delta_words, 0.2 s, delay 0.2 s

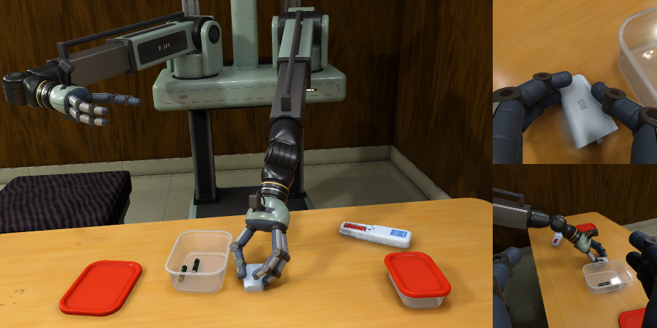R -276 238 944, 95 14 -29, -29 -2 -96, 111, tips 0 -65 146, 12 63 147, -12 63 147. L -5 511 738, -26 67 -70, -88 13 46, 25, tips 0 25 144, 12 -11 144, -12 -22 147. Camera 536, -1 37 93, 100 4 0

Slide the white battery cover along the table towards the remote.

R right 50 down 41 near 15 tipnear 2 ccw 9 tipleft 10 close 23t500510500i500484500m500484500 L right 13 up 12 away 31 cw 15 close 12t500493499i500499501m500510498
